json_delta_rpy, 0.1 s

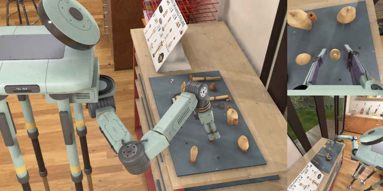R 702 -99 73, 37 -2 -93, -5 -100 0, 49. Base. Camera 348 -1246 1293, 4 75 -66, 100 -5 1

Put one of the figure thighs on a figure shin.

{}
